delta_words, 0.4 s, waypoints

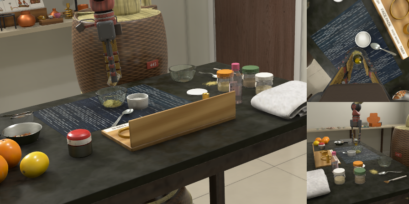R -156 430 1598, 7 100 0, 6 -1 -100, 33. Camera 540, -2 32 95, 100 6 0

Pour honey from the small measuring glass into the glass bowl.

R right 2 down 10 near 1 tipleft 11 close 6
